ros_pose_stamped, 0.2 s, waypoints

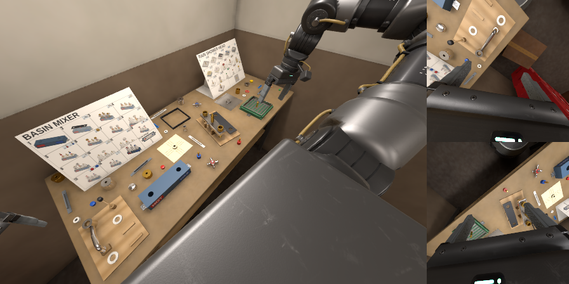R 336 -562 286, 7 20 -98, 23 95 21, 110. L 401 300 232, 0 0 -100, -58 81 0, 110. Base. Camera 107 -48 643, 47 -40 -79, -65 -76 0
right_pose: {position: {x: 0.3363, y: -0.5618, z: 0.2861}, orientation: {x: 0.119, y: 0.987, z: 0.104, w: 0.025}}
right_gripper: {position: 0.1100}
left_pose: {position: {x: 0.4005, y: 0.2998, z: 0.2320}, orientation: {x: -0.304, y: 0.953, z: -0.001, w: 0.001}}
left_gripper: {position: 0.1100}
base: {forward: 0.0000, left: 0.0000, turn_left: 0.000}

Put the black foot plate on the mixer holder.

right_pose: {position: {x: 0.3370, y: -0.5651, z: 0.2555}, orientation: {x: 0.158, y: 0.975, z: 0.155, w: 0.028}}
left_pose: {position: {x: 0.4008, y: 0.2995, z: 0.2321}, orientation: {x: -0.304, y: 0.953, z: -0.001, w: 0.001}}
base: {forward: 0.0001, left: 0.0000, turn_left: 0.000}
